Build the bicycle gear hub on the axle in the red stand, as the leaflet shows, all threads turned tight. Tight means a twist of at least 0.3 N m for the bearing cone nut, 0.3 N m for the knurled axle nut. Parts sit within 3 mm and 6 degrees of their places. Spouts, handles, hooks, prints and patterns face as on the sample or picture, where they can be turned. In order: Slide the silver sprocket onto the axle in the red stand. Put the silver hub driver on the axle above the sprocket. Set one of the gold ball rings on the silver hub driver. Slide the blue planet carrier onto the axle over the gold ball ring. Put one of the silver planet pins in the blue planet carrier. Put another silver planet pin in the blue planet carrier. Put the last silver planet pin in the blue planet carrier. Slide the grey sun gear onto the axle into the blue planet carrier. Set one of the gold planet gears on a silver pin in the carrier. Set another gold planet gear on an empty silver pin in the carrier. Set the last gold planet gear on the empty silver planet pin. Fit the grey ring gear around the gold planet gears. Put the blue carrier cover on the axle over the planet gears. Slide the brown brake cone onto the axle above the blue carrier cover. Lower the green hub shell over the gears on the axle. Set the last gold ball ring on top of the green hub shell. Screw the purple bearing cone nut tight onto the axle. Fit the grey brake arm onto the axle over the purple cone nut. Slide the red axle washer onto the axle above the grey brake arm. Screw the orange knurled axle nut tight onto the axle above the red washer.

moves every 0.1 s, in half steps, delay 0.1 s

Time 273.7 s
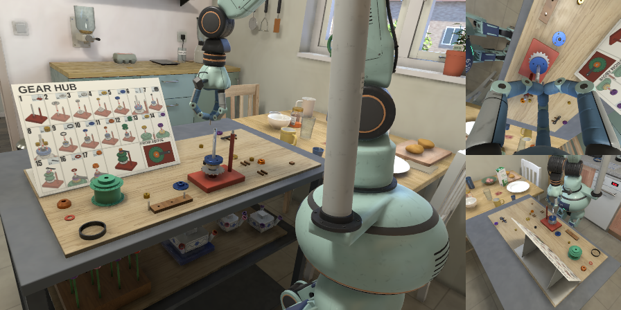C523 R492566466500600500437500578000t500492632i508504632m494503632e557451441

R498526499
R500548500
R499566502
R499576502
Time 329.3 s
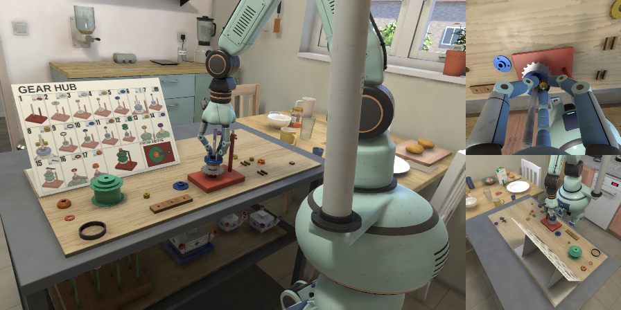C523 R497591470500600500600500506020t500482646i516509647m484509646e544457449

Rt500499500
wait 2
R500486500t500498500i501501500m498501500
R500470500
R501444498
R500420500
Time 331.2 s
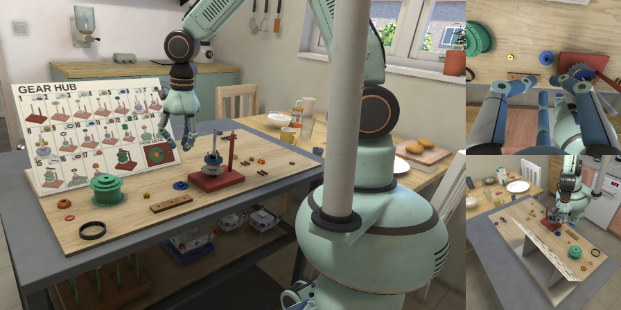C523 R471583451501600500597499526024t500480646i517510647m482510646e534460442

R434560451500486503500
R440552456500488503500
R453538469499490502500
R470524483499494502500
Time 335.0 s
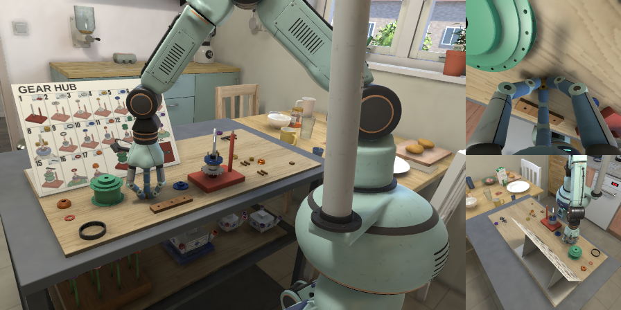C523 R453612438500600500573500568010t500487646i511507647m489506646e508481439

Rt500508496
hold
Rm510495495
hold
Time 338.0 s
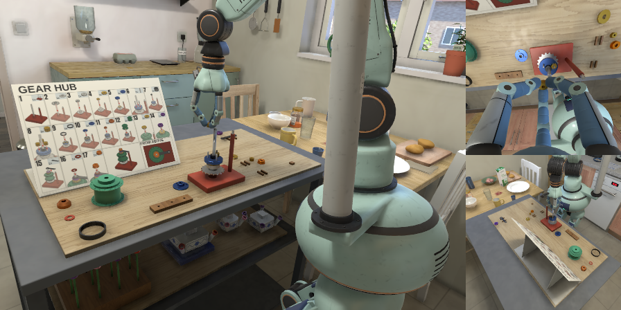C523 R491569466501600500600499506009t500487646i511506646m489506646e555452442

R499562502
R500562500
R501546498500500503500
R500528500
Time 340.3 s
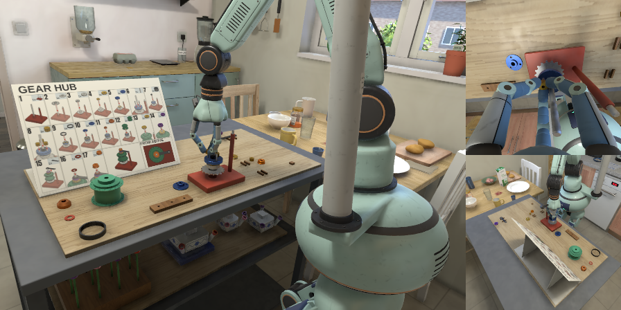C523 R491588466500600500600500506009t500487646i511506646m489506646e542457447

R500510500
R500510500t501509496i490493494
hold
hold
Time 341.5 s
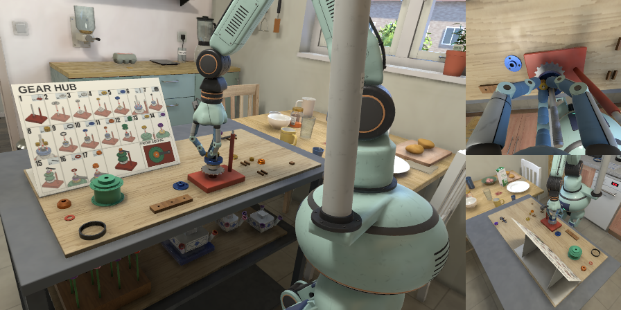C523 R491591466500600500600500506013t500485646i513507647m488507646e541458448

Ri502501500
Rt500499500i501501500m498501500
Rt500499500m499501500
Rm499501500
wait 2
R500488500t500498500i502501500m498501500
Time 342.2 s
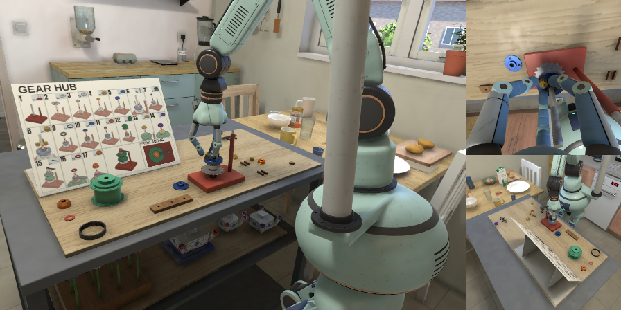C523 R491591466500600500600500506020t500482646i516509647m484509646e541458448

R500470500
R500444500m499501500
R500422500
R501412498
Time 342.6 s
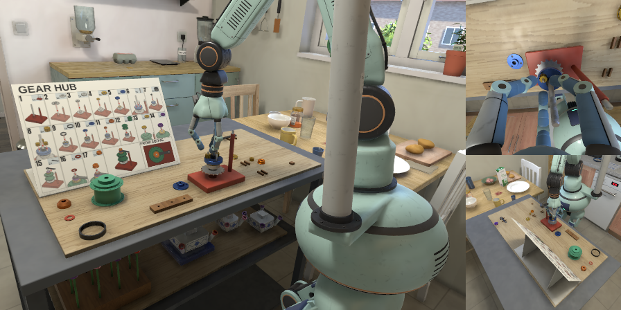C523 R491584466500600500600500506024t500480646i517510647m482510646e545455446

R500416503501496498500
R495438516501484498500
R489466530500472500500
R492492545498466499500
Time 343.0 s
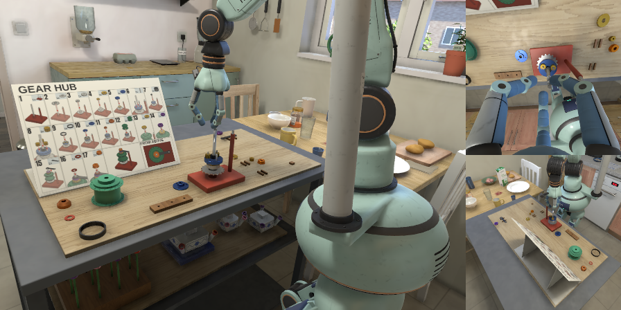C523 R491567467500600500599500511024t500480646i518510647m483510646e556451441

R498514553500464500500
R508524553500462500500
R517526552501462498500
R522528549503464500500
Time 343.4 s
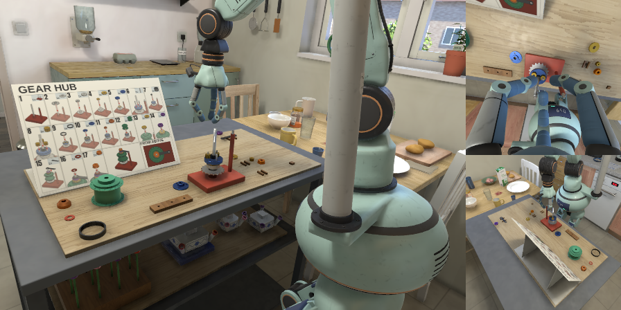C523 R491568478500600499593500537024t500480646i518510647m483510646e552453445

R526528544502464501500
R532530544500464500500
R533530542500464500500
R535530539503462500500
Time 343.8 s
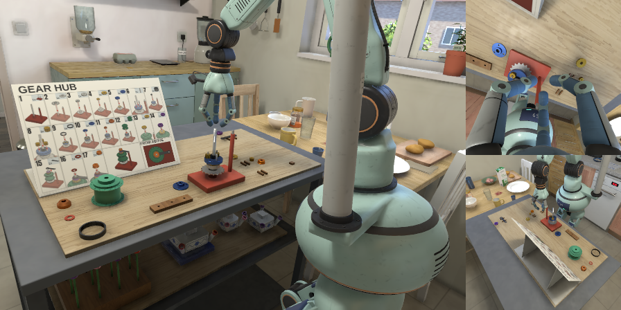C523 R496574488500600499579500561024t500480646i518510647m483510646e550455450

R538530536503462500500
R538530536501464498500
R539530534500464500500
R540530533500464500500
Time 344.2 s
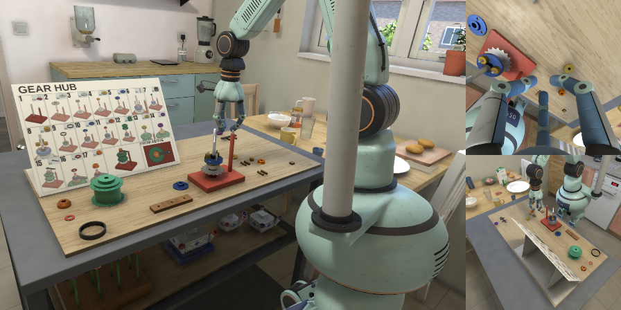C523 R504581496500600500559500581024t500480646i518510647m483510646e549456454

R542530531501464498500
R542530531501462498500
R543530530501462498500
R544530528502464501500
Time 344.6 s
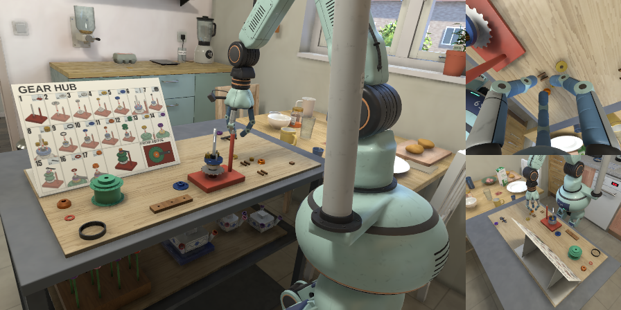C523 R513588503500600499534501594024t500480646i518510647m483510646e549459460

R545532527500464500500
R544530525501464498500
R541530526501464498500
R535524521501470498500
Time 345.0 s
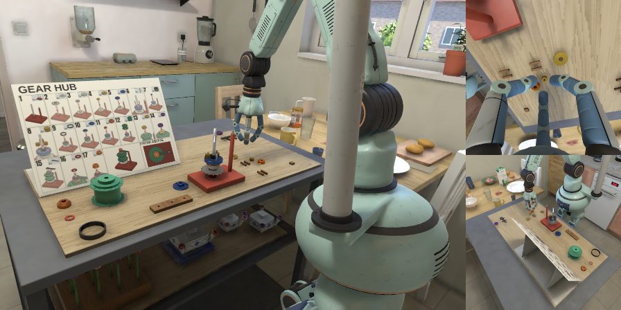C523 R523595509500600499507500600024t500480646i518510647m483510646e550461466

R526518516500478500500
R515510507
hold
R500500500501500498500
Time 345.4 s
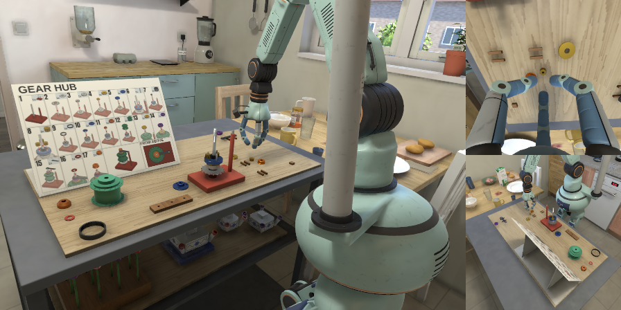C523 R529599513500600499491501600024t500480646i518510647m483510646e550463470

hold
hold
hold
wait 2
R498508499502498501500
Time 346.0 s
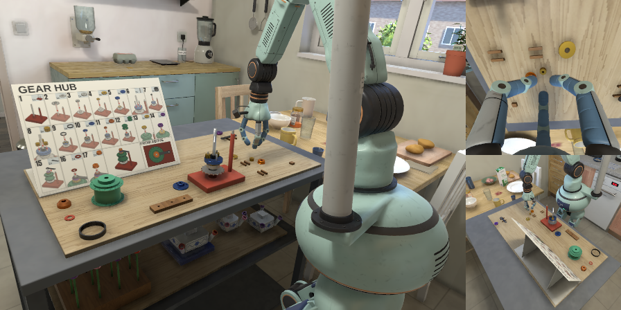C523 R529599513501600500491500600024t500480646i518510647m483510646e550463470

R500520497502496501500
R500536497500492500500
R498548499500490500500
R498542499
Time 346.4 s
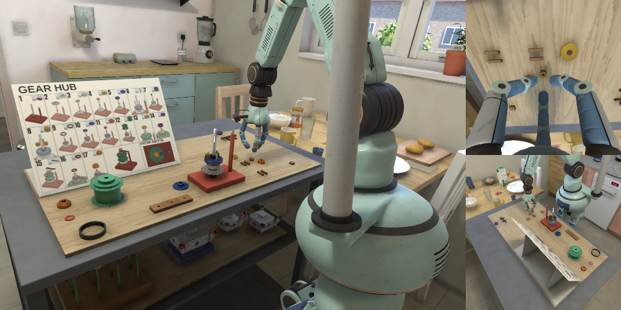C523 R529603512500600500488500599024t500480646i518510647m483510646e549465472

R498534499499496502500
R500526500
R502518501
R500510500
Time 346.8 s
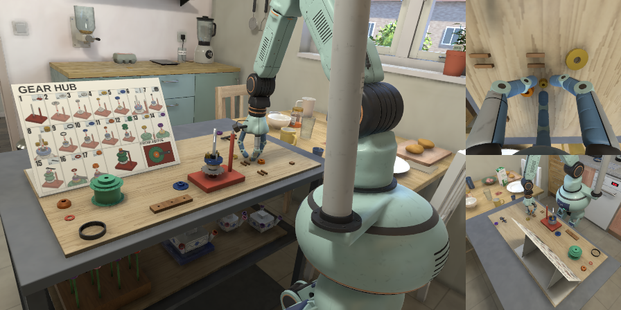C523 R528611512500600500484500599024t500480646i518510647m483510646e546470477

hold
hold
Rt500504500i495497500m504498500
hold
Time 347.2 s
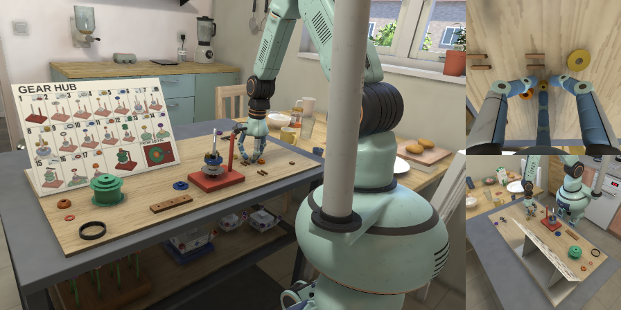C523 R528612512500600500484500599024t500480646i518510647m483510646e545471478

Rt500504500m504497500
Rt500504500i495497500m504497500
Rt500504500i495497500m504497500
Rt500504500i495497500m504498500
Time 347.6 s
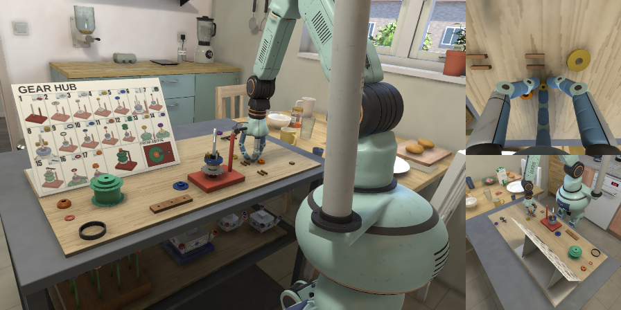C523 R528612512499600500484500599013t500485646i513507647m487507647e545471478

Rt500501500i496498499m501500500
Rt500503498i494497496m505498497
Rt500506497i490495494m509495495
Rt500509496i488493493m512493493
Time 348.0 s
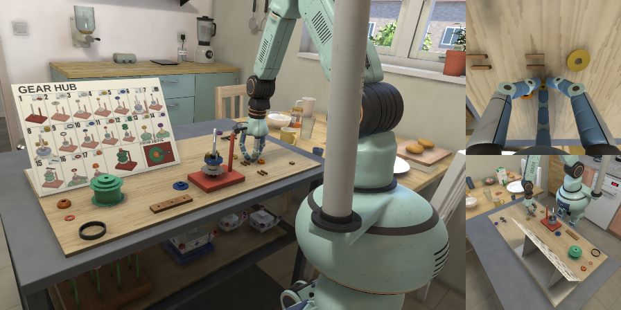C523 R528612512499600500484500599011t500486646i511506647m488507647e545470478

Rt500508496
hold
hold
R500488500
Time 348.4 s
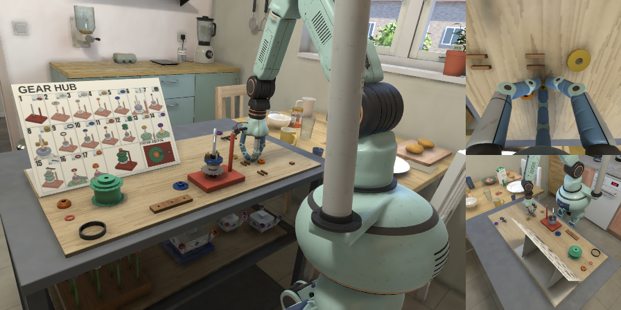C523 R528612512500600500484500599009t500487646i510506647m488506646e545471478

R500472500500498500500
R498446493500494500500
R494426485500490500500
R484414469500486500500
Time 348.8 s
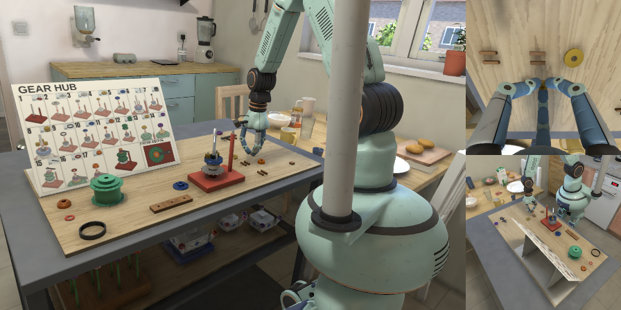C523 R528604511499600500481500598009t500487646i510506647m488506646e548467474

R477414453500484500500
R471420438500484500500
R467426432500484500500
R463428429498484499500
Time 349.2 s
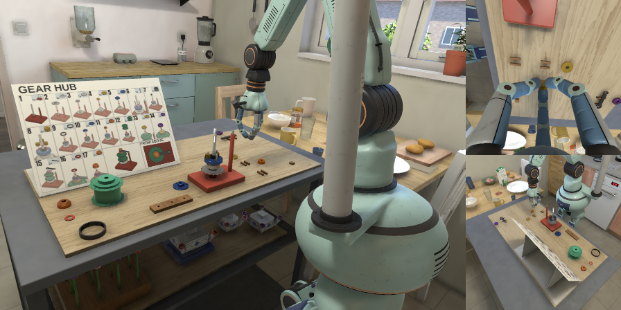C523 R523586500499600501470499595009t500487646i510506647m488506646e554456457

R460432429498484499500
R457438426497484500500
R452444422497484500500
R446456420499484502500
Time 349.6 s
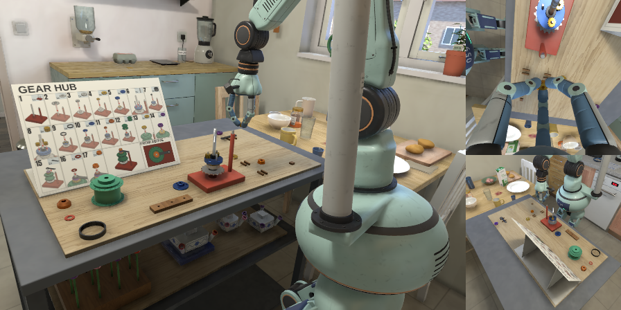C523 R514571484500600501458499591009t500487646i510506647m488506646e562450442

R442468419499486502500
R442486422497486500500
R445500432497486500500
R458506450497490500500
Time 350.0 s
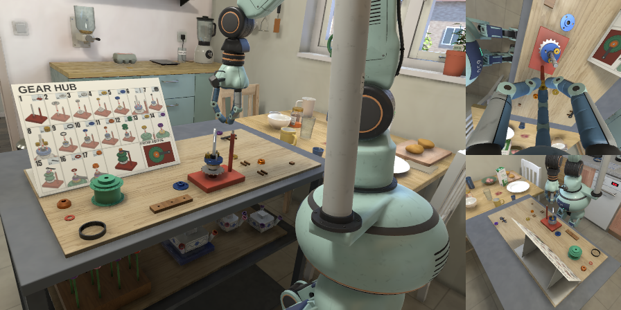C523 R502565468500600501448499586009t500487646i510506647m488506646e565449438

R474508471
R487506487499498502500
hold
hold
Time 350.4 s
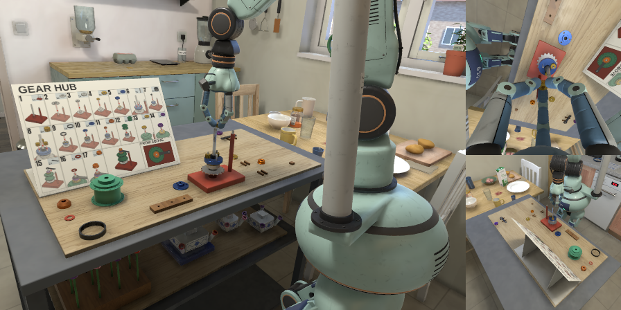C523 R497567462500600500445499584009t500487646i510506647m488506646e562449438

hold
R500510500
R500520500498500499500
R499538502
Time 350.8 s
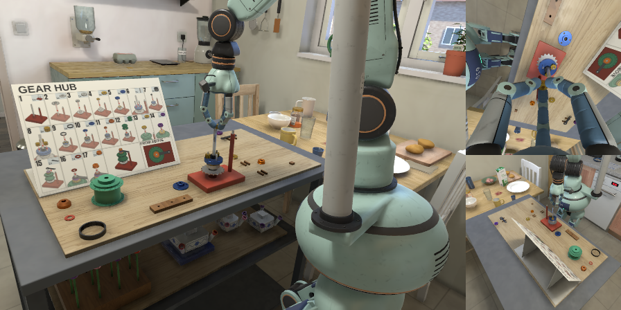C523 R498568462500600500445500584009t500487646i510506647m488506646e562449439

R499554502
R500564500
R500560500
R500546500
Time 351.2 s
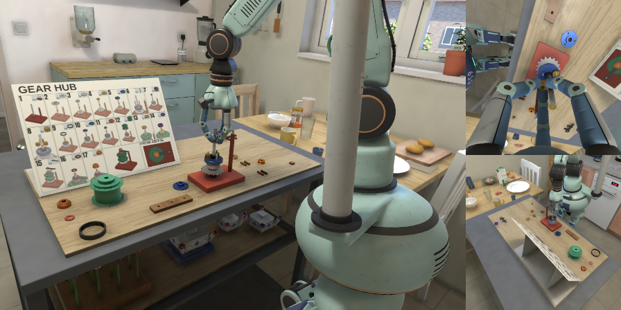C523 R497580462500600499445501584009t500487646i510506647m488506646e554452442

R500528500
R500512500
hold
Ri490493494m512495494
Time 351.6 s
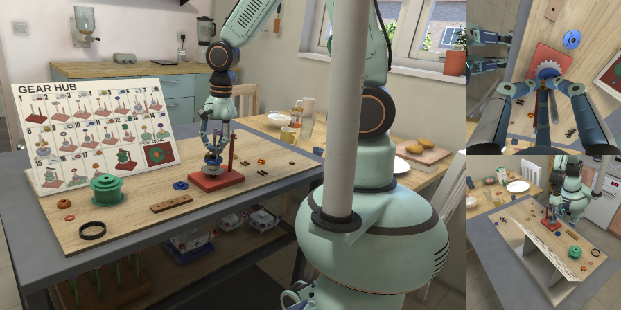C523 R497585462500600499445501584009t500487646i510506647m488506646e549454444

hold
hold
hold
hold
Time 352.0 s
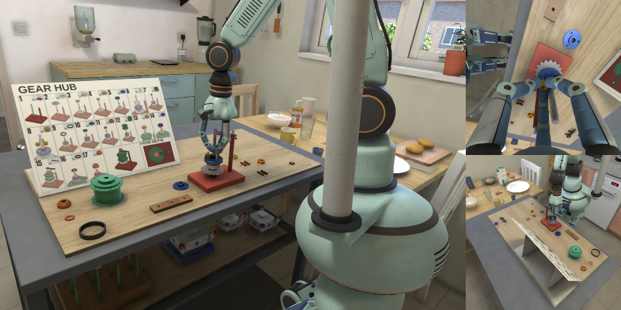C523 R497585462500600499445500584009t500487646i511505647m489507646e549454444

hold
R502504501503500500500
R502506501
R500508500
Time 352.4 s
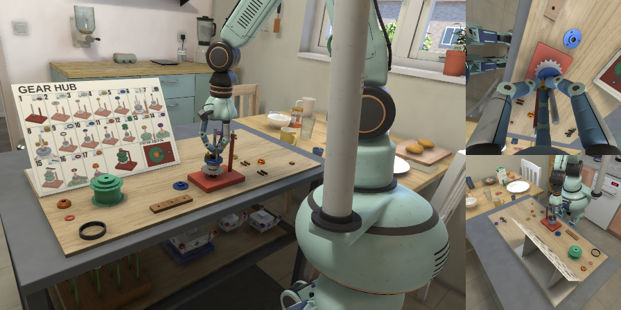C523 R498586462500600500445500584009t500487646i511505647m489507646e549454444

R500508500
R500512500i489495494m510493494
R500514500
R500510500
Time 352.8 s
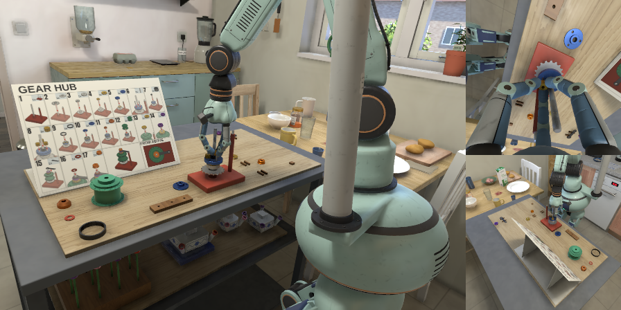C523 R498588462500600501445500584009t500487646i511506647m489506646e547455445

hold
hold
hold
R500504500
R500508500
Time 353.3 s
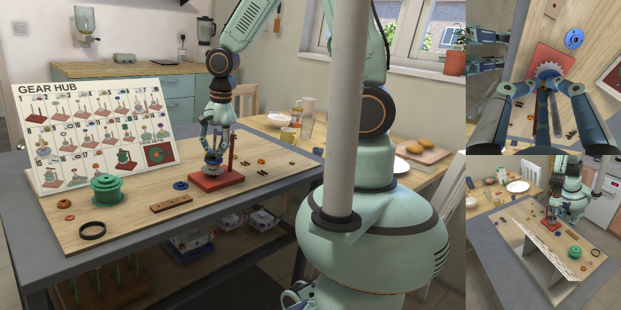C523 R498589462500600501445500584009t500487646i510506647m488506646e546455445

R500510500
R500508500m511495494
R500506500
hold
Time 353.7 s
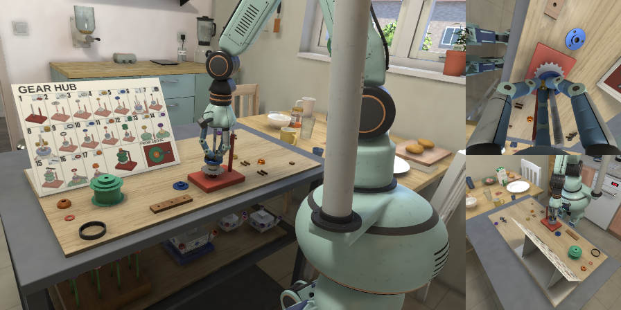C523 R498591462500600501445500584009t500487646i510506647m488506646e545456446

hold
hold
Rt500504498i495497497m506497497
Rt500499500i499500500m501500500
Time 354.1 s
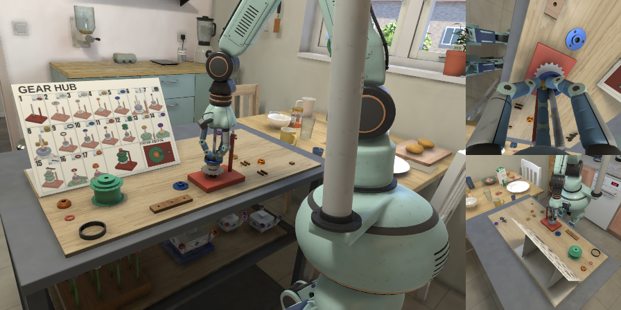C523 R498591462500600501445500584009t500487646i510506647m488506646e544456446

Rt500498500i502501500m498501500
Rt500496500i503502500m496502500
Rt500496500i503502500
Rt500498500
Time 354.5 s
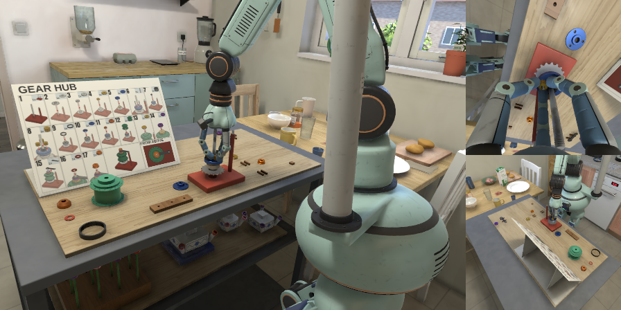C523 R498591462500600501445500584014t500485646i512507647m486507647e544456446

Rt500499500i503502500m498501500
Rm499501500
Rt500499500
Rm500501500
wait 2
R500488500t500488500i510506500m490506500
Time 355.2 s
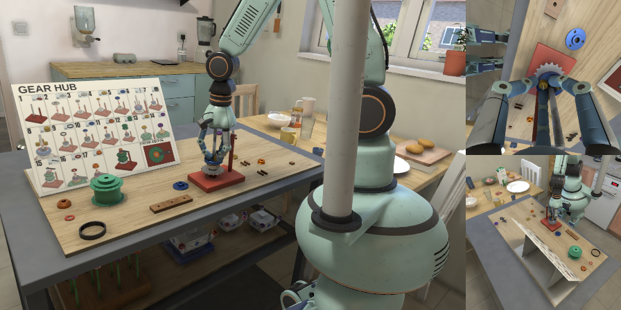C523 R498591462500600501445500584021t500481646i516509647m484509647e544456446

R500470500t500478500i519511500m481511500
R500446500
R501426498
R501416498
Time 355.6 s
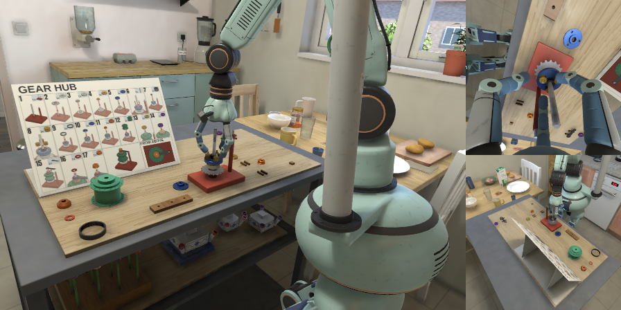C523 R497584462500600501445499584055t500463646i530518647m470517647e550454444

R500418497
R493440484
R481470466
R464500443
